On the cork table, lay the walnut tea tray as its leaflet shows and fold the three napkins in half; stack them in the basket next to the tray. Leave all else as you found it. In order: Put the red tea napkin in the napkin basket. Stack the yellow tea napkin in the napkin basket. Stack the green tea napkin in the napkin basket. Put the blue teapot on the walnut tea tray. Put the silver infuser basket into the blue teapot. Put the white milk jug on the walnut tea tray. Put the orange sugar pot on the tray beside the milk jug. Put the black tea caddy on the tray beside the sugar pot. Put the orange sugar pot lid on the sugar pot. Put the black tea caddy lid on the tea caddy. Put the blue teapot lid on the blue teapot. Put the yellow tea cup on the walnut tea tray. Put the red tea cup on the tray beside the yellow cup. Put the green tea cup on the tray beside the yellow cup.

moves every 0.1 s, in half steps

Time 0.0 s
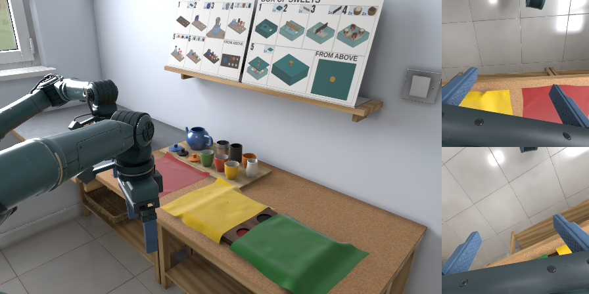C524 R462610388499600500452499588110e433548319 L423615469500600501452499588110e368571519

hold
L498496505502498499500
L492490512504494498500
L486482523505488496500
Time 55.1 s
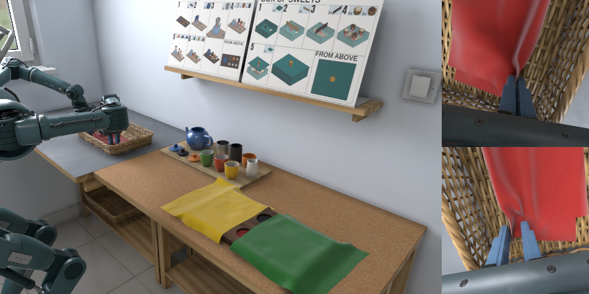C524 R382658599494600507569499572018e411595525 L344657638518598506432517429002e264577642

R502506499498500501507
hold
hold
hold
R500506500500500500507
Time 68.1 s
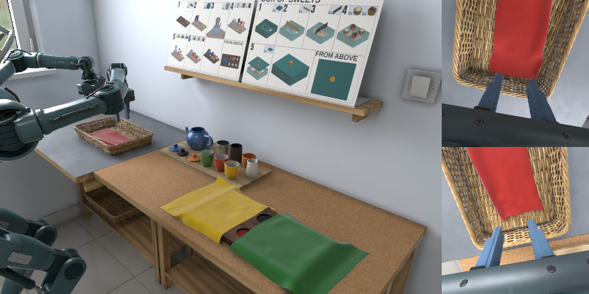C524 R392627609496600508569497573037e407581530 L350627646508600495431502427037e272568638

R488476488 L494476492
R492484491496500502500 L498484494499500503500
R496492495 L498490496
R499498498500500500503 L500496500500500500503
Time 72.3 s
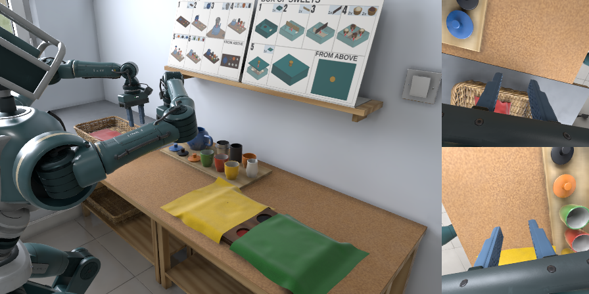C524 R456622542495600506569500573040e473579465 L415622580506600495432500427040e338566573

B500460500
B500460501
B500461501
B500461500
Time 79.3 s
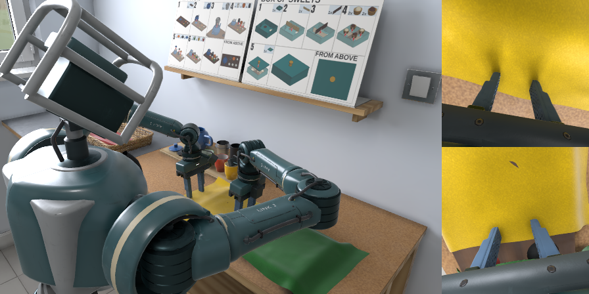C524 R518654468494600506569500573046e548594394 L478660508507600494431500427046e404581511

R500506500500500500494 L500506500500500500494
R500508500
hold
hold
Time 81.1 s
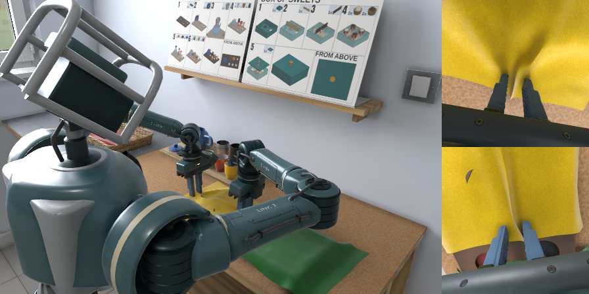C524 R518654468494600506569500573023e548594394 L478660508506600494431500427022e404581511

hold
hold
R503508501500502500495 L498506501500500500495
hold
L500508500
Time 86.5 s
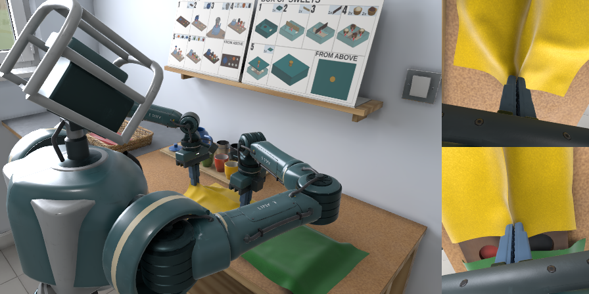C524 R518648469494600506568500573002e548592394 L478650508506600494431500428002e402577510

L498492501
R500496500 L498494501
hold
hold
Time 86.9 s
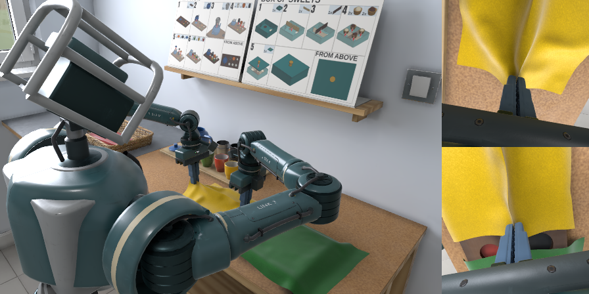C524 R518647469494600506568500573002e548591394 L478648508506600494431500428002e402577510

hold
R500496500 L500494500
R500488500 L500486500
R500478500 L500478500
R501470502 L500470500
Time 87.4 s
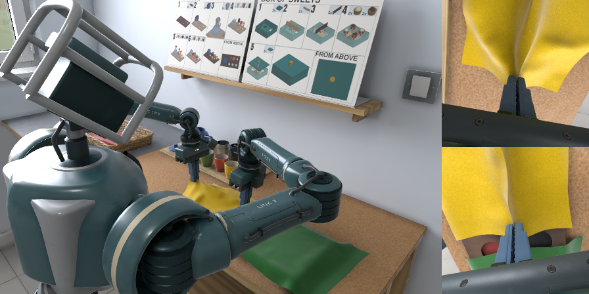C524 R518645469494600506568500573002e548590394 L478646508506600494431500428002e401576510

R503466501 L500464500
R500462500 L499462498
R500460500 L499460498
R500460500 L498458501e499478494
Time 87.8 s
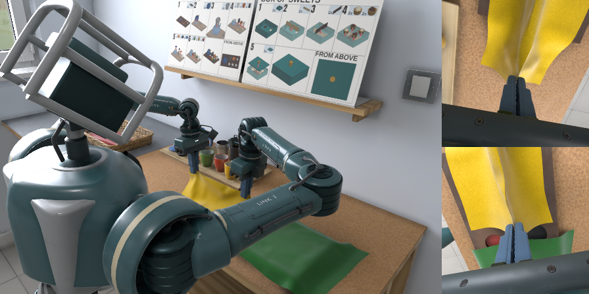C524 R518638469494600506569500573002e547586394 L478638508506600494431500428002e400573509

R500460500 L498458501
R502460499 L500458500
R500460500 L500460500
R500460500 L500460500
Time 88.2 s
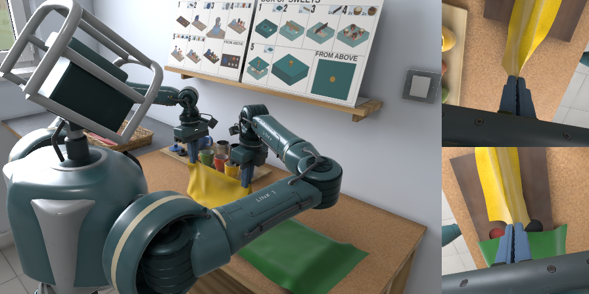C524 R518628469494600506569500573002e547582395 L478628508506600494431500427002e400568508

R500460500 L499458498
R500460500 L499458498
R500460500 L500460500
R502460499 L500460500
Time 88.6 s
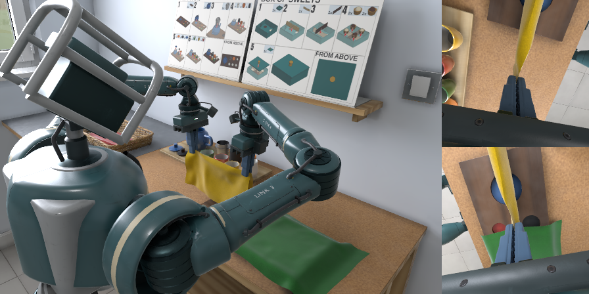C524 R518620469494600506569500573002e545578395 L478620508506600494431500427002e400565507

R500460500 L500460500
R500460500 L498460501
R502464499 L498464501e502480490
R500470500 L500468500
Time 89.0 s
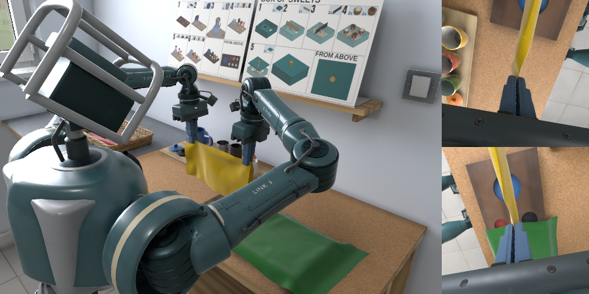C524 R519610469494600506569500573002e544574396 L478610508506600494431500427002e400562505

R500478500 L500476500
R500484500 L500484500
R500492500 L500492500
hold
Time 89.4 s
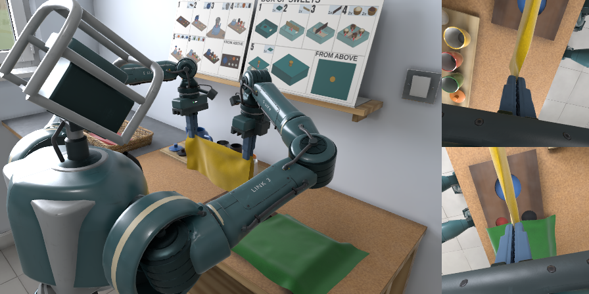C524 R519606469494600506569500573002e543572396 L478606508506600494431500427002e400560504

hold
hold
hold
hold
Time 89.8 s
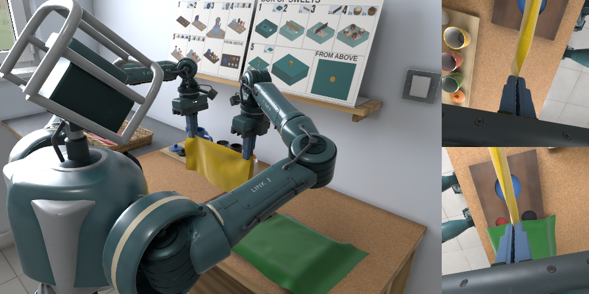C524 R519606469494600506569500573002e543572396 L478606508506600494431500427002e400560504

hold
hold
hold
hold
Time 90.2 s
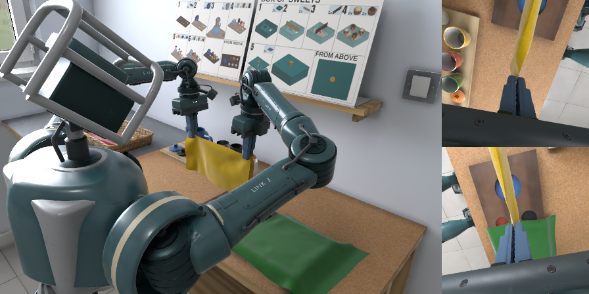C524 R519606469494600506569500573002e543572396 L478606508506600494431500427002e400560504

hold
hold
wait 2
B500502500
B500504500
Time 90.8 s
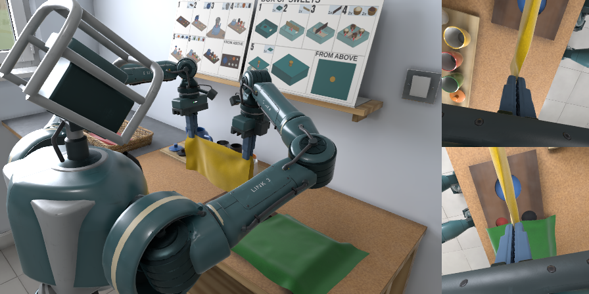C524 R518606469494600506569500573002e543572396 L478606508506600494431500427002e400560505

B500507500
B500509500
B500510500
B500511500
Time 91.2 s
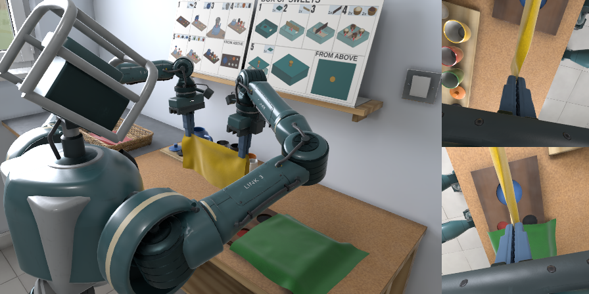C524 R515606472494600506569500573002e540572399 L474606511506600494431500427002e397560507

B500513500
B500516499
B501518499
B501519500
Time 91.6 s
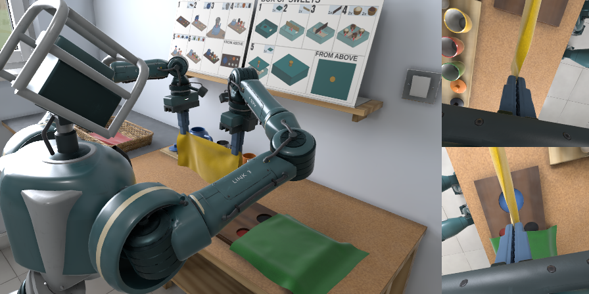C524 R510606477494600506569500573002e535572403 L469606516506600494431500427002e393560512

B500520500
B500522500
B500524500
R501500502 B500526500
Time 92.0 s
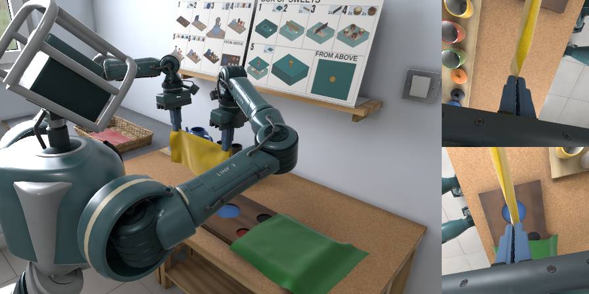C524 R503606484494600506569500573002e528572410 L462606523506600494431500427002e386560519

B501527499
B501528499
B500529500
B500530500
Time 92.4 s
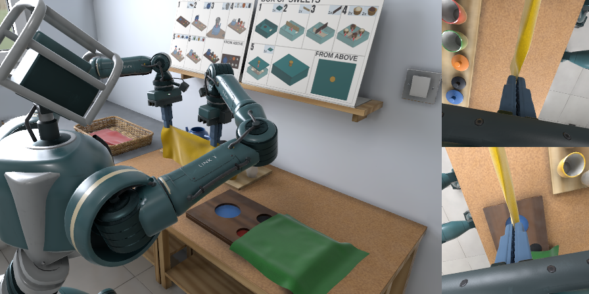C524 R494606493494600506569500573002e519572419 L453606532506600494431500427002e377560527

B500532500
B501533499
B501534499
B501535499
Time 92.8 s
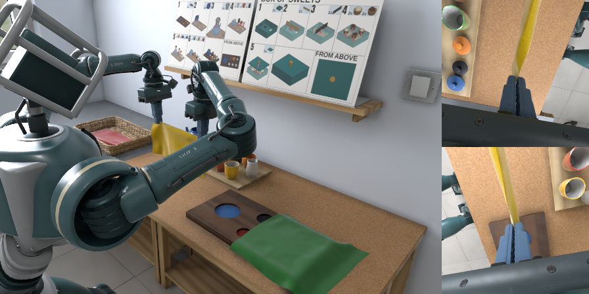C524 R484606503494600506569500572002e509572429 L443606542506600494431500428002e367560538

B500536500
B500537500
B500538500
B501538499
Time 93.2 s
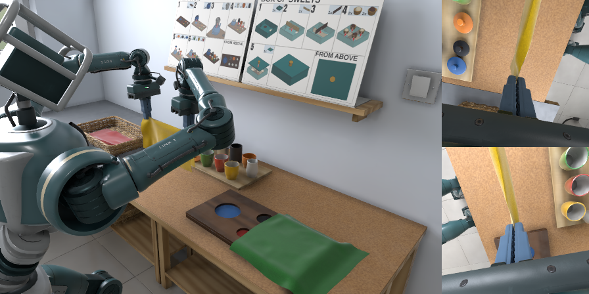C524 R472606514494600506569500572002e497572440 L431606554506600494431500428002e355560549

B501538499
B501539499
B500540500
B500540500
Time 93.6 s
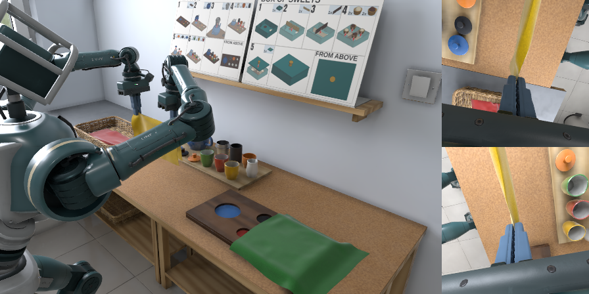C524 R461606525494600506569500572002e485572452 L420606564506600494431500428002e343560561

B500540499
B501540499
B501540500
B501539500
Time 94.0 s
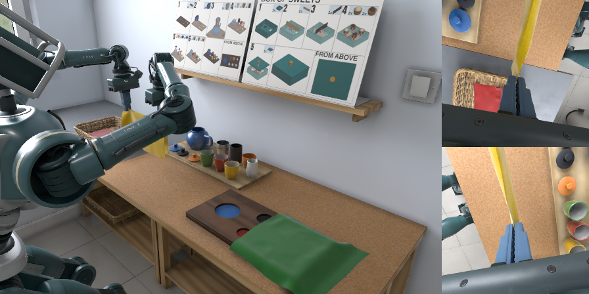C524 R447606539494600506569500572002e472572464 L406606579506600494431500428002e330560574

B500539499
B500539499
B501539500
B501539500
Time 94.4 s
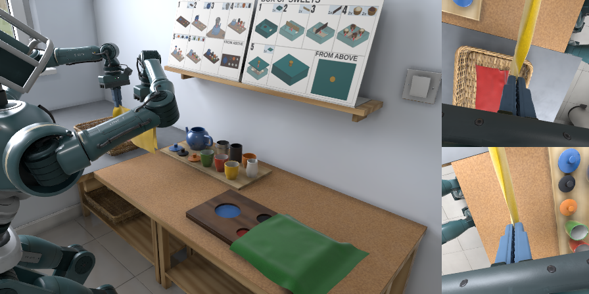C524 R435606551494600506569500572002e460572476 L394606591506600494431500428002e318560586

B500538499
B500537499
B501536500
B501535500
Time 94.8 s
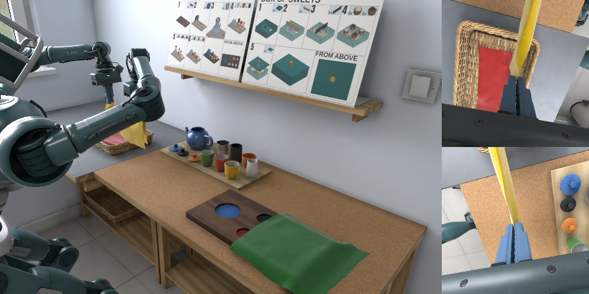C524 R423606563494600506570500572002e448572488 L382606602506600494430500428002e306560598

B500535499
B500534499
B501533500
B501531500
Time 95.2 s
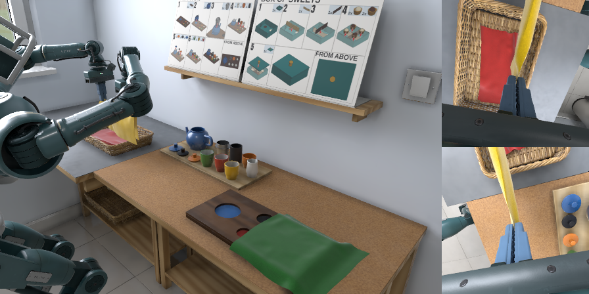C524 R412606573494600506570500572002e437572498 L372606613506600494430500428002e296560609

B500530499
B500529499
B500528500
B500526500
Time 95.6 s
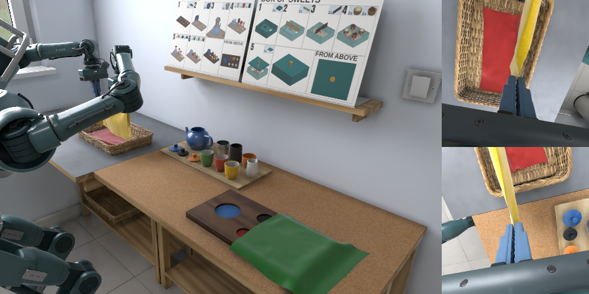C524 R403606582494600506570500572002e428572507 L363606621506600494430500428002e287560618

B501524500
B501523500
B500522500
B500520499
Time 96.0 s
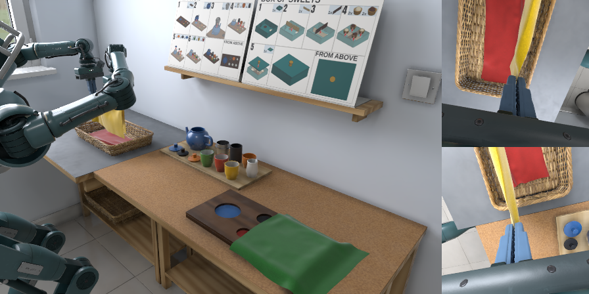C524 R396606589494600506570500572002e420572515 L356606629506600494430500428002e279560625

B500518499
B500516500
B500515500
B500513500
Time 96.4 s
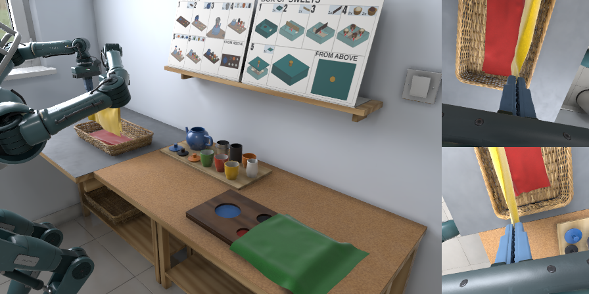C524 R391606594494600506570500572002e415572520 L351606633506600494430500428002e274560631

B500511500
B501509500
B501507500
B500505500
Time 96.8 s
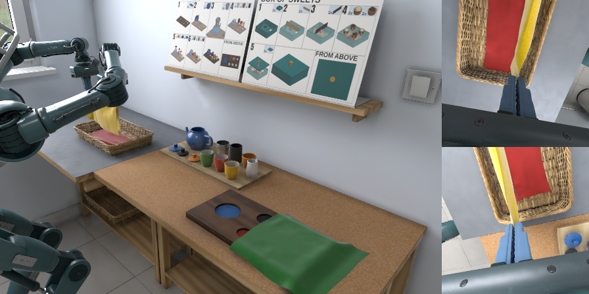C524 R389606597494600506570500572002e412572523 L349606636506600494430500428002e271560634

B500503500
hold
hold
hold
hold
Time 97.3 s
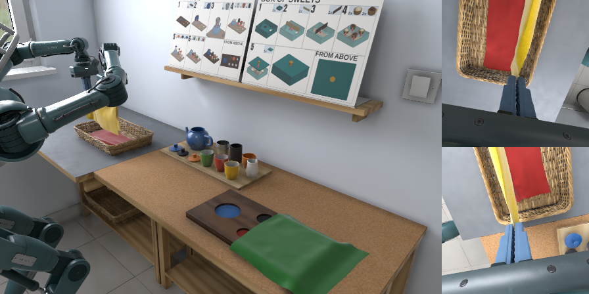C524 R389606597494600506570500572002e412572523 L348606636506600494430500428002e271560634

hold
hold
R502500504502500499500 L502500504502500499500
R506500508503500497500 L506500508503500497500
R511502515505500496500 L509502516505500496500
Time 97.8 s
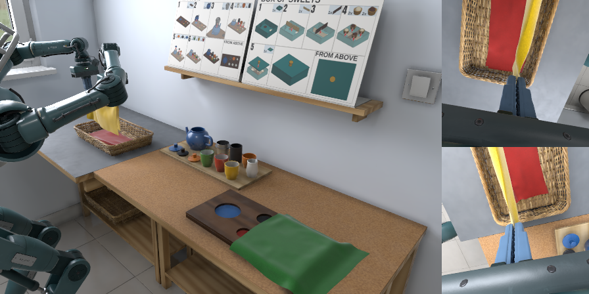C524 R390606598495600508570498572002e412572524 L349606638507600495430502429002e271560634

R513502520505500496500 L511502521505500496500
R515502524506500493500 L515502524506500493500
R516502528508500492500 L518502527507498491500
R517502530509500492500 L516502528509498492500
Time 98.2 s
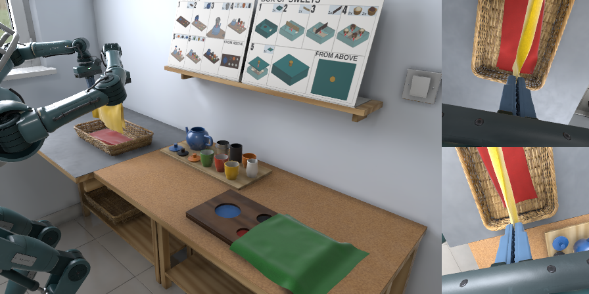C524 R393607604500599512570491571002e410572526 L352607643513599500431509428002e272561635

R519502529509500492500 L517502530509500492500
R518502527508500492500 L517502530509500492500
R516502528508500492500 L518502527508500492500
R517502530509498492500 L516502528508500492500
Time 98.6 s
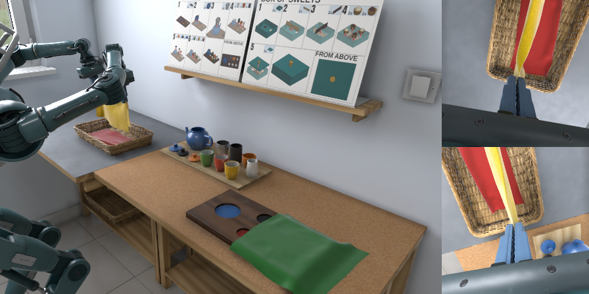C524 R397607610506598519568482571002e409572528 L356607650518598507431517429002e272562635

R519502529509500492500 L516502528509498490500
R518500527508500492500 L517502530509498492500
R516500528508500492500 L517502530509500492500
R517502530509500492500 L518502527508500492500
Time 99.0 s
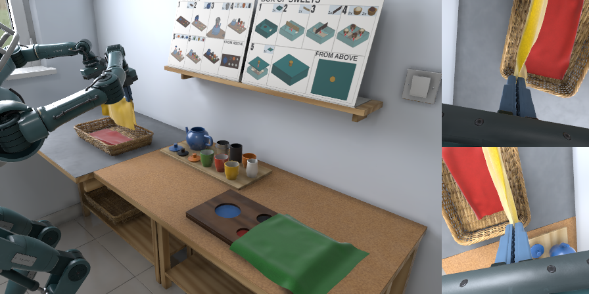C524 R400607616511596524567475570002e407572530 L360608655524596513433526430002e273563635

R518504527509500492500 L516502528508500492500
R517504525508498492500 L516504526509500492500
R517506523508500492500 L514508522508500492500e500500500
R512514519 L511516515
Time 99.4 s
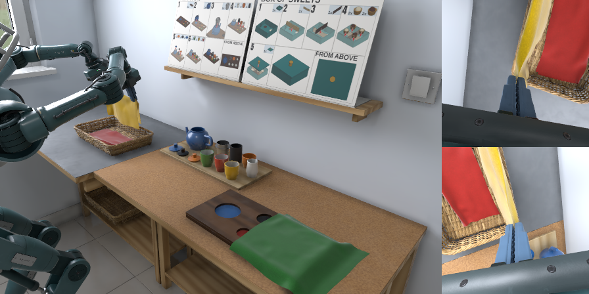C524 R404608621516594530565467568002e406573532 L363609661529594518435533432002e274564636

R510520513501500497500 L508522509501500497500
R506526508 L506526508
R505528507 L505528507
R504530505 L504528505
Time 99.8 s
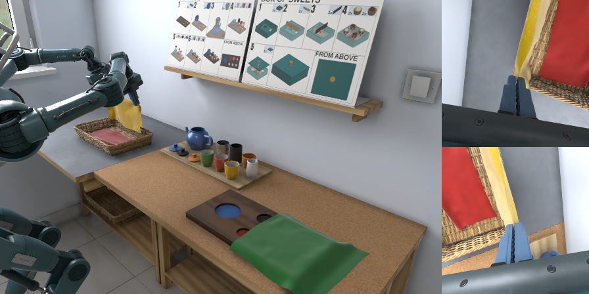C524 R406614624517594530565466568002e406575533 L364614663530594518435534432002e275566637

R504530505 L504530505
R503530503 L503530503
R501530502 L503530501
R500530500 L500530500
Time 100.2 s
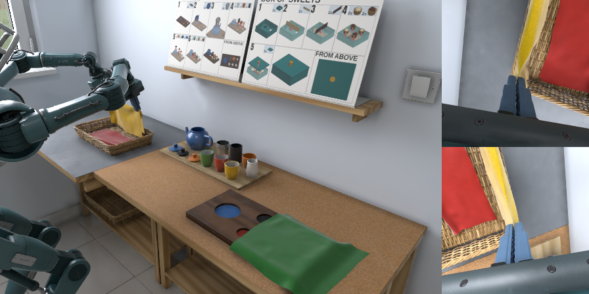C524 R406621624517594530565466568002e407579533 L365622664530594518435534432002e275569637

R502530499 L498530501
R499528498 L497528497
R495526493 L495524493500498500500
R489520490 L489518490
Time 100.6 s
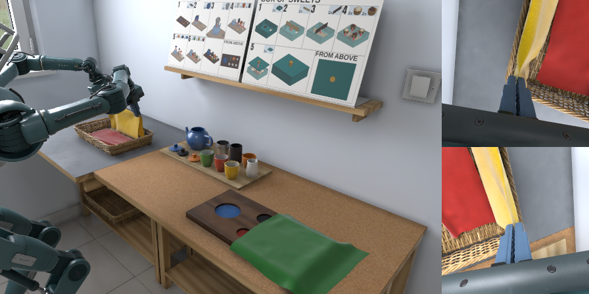C524 R405628623517594530565466568002e408582533 L364628663530594519435534432002e274572638

R485516485 L485516485
R483514481 L481514482
R483514481 L481512482
R480514480 L483512481
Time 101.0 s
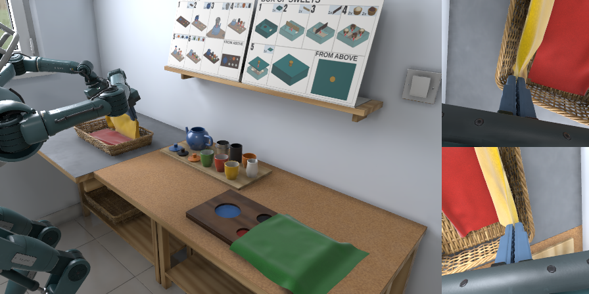C524 R402630620517594531565466568002e410583530 L361630659530594519435534432002e270572639

R480514480 L480512480
R480512480 L480512480e482494499
R480512480 L481512482
R484512483 L482512484
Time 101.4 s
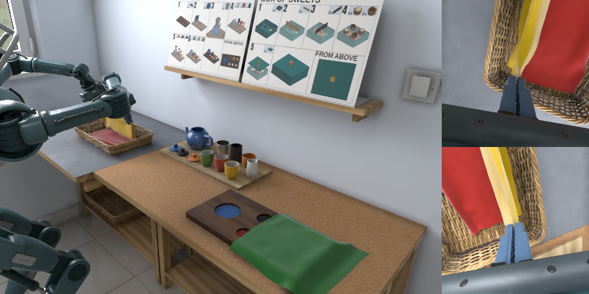C524 R397634615517594531565466568002e413584527 L356633654530594519435534432002e266572639

R485510485 L485510485
R488508488 L489508490
R494506492 L492506492
R498502496 L496504495
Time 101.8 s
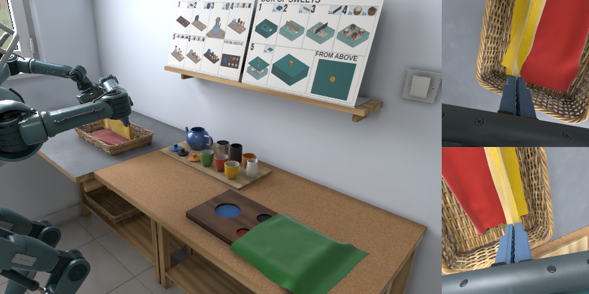C524 R395635613517594530565466568002e414584526 L354635652530594518435534432002e263572639

hold
hold
R497502499 L497502499
R496506495 L496504495
R492510492 L493508494
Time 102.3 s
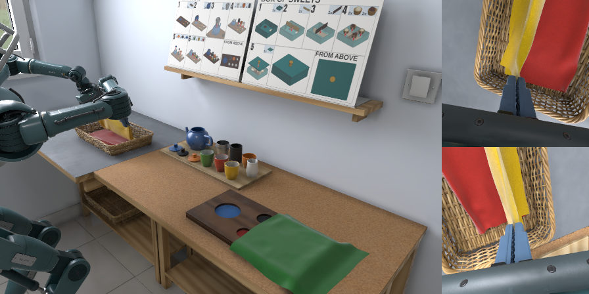C524 R395636612517594530565466568002e414584525 L353636651530594518435534432002e263573639

R492512491 L492512491
R489514490 L489514490
R488514488502500499500 L488514488
R487516486 L487514486501500502500
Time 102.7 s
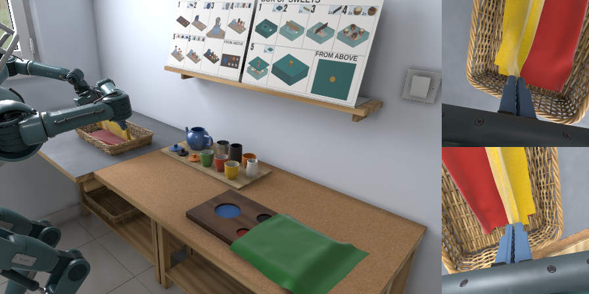C524 R392638610517594531565466568002e415586524 L351638649530594518435534432002e261574639

R487516486 L486516487
R486516489 L486516489
R486516489 L488516488
R488516488 L488518488
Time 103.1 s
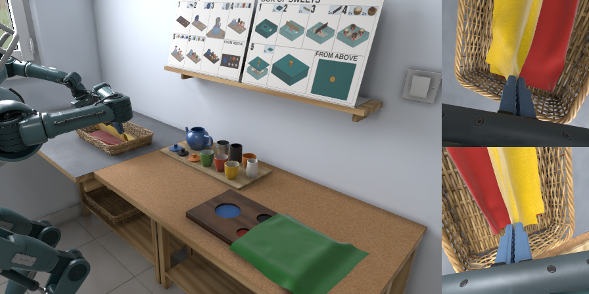C524 R390642607517593531565465568002e416587523 L349641646529594519435534432002e259575639

R488518488 L488518488
R489520490 L489518490
R489520490 L489518490
R491518489 L489518490
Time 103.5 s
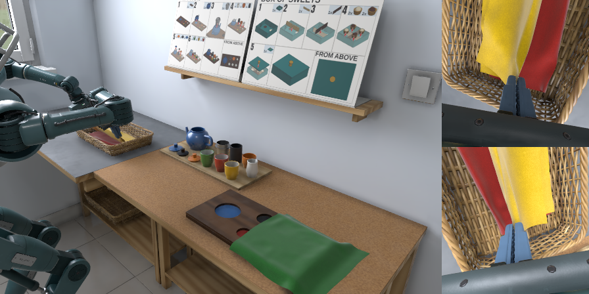C524 R387646604517593531565465568002e416589522 L346646644529594519435534432002e257576640

R491518489 L489520490
R491520489 L490520491502500499500
R489520490 L491518489
R492518491 L492518491
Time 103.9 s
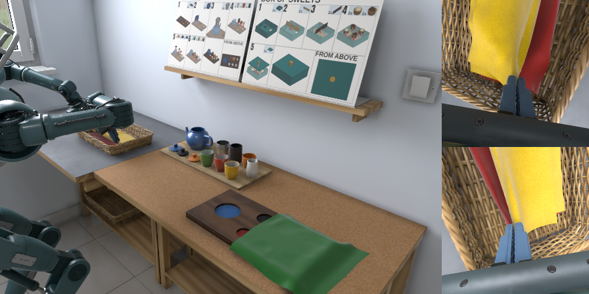C524 R385650602517593531565465568002e417591522 L343650641530594519435534432002e256578640

R492514492 L492516492
R493510494 L493510494
R496508495 L494506496e499496498
Re500496500 L497504499
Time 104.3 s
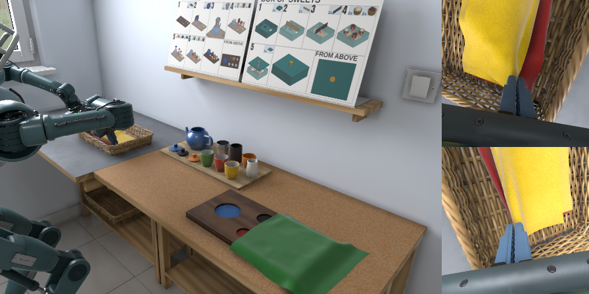C524 R383653600517593531565465568002e417592521 L342653640530594519435534432002e255579640

hold
hold
hold
R500500500500502500510 L500500500500500500510
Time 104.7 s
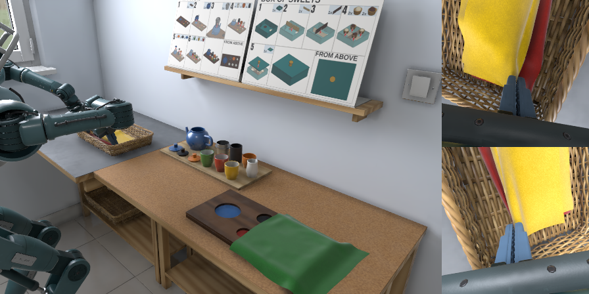C524 R383653600517593531565466568002e417591521 L342653640530594519435534432002e255578640

R500500500500502500505 L499500498500500500505
R500498500500500500511 L499500498500500500510
R499498498 L499498498
R498498496499500498519 L499498498500500500515
